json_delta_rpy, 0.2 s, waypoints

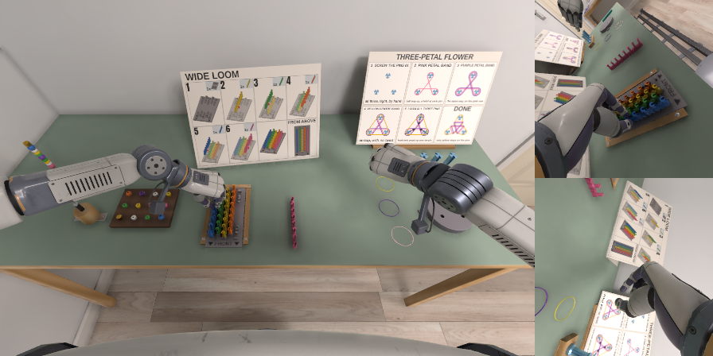R 547 -313 142, 71 -33 -62, 42 91 0, 5, tips 15 33 124, 16 61 125, 6 44 74, -10 40 66, -22 39 60. L 476 149 41, 6 0 -100, -10 100 -1, 0, tips 15 -35 125, 16 -52 126, 7 -44 67, -10 -40 60, -21 -40 56. Base. Head 0 53. Camera 124 0 633, 61 0 -80, 0 -100 0

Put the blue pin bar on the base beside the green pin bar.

{"right": {"position": {"x": 0.0, "y": 0.2, "z": 0.2}, "thumb": {"thumb_x": -0.1, "thumb_y": -0.1, "thumb_z": 0.0}, "index": {"index_x": -0.7, "index_y": 0.1, "index_z": 0.5}, "middle": {"middle_x": -0.1, "middle_y": -0.1, "middle_z": 0.0}, "ring": {"ring_x": -0.1, "ring_y": 0.1, "ring_z": -0.6}, "little": {"little_x": 0.2, "little_y": -0.3, "little_z": -0.5}}, "left": {"position": {"x": -0.1, "y": 1.5, "z": 0.0}, "thumb": {"thumb_x": 0.0, "thumb_y": -0.5, "thumb_z": -0.5}, "index": {"index_x": 0.0, "index_y": 0.5, "index_z": -0.5}, "middle": {"middle_x": 0.0, "middle_y": 0.0, "middle_z": -0.2}, "ring": {"ring_x": -0.2, "ring_y": 0.0, "ring_z": -0.7}, "little": {"little_x": 0.0, "little_y": 0.1, "little_z": 0.1}}, "base": {"forward": 0.0, "left": 0.1, "turn_left": 0.0}}
